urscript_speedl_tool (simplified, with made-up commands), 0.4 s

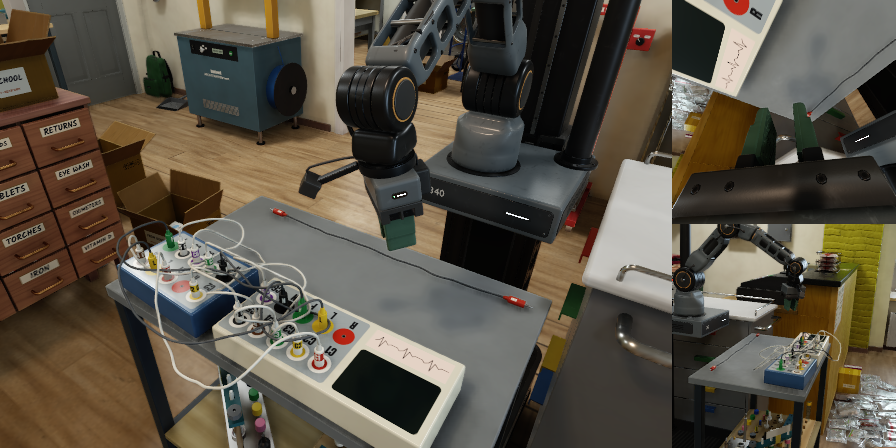R 85 334 514, 20 98 4, -16 0 99, 22. Base. Camera 1372, 0 53 85, 100 -1 0

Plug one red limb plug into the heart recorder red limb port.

speedl(in_tool([-0.144, 0.028, 0.086, 0.16, -0.54, 0.42]), a=5)
rq_move(195)
set_base([0.000, 0.000, 0.000])
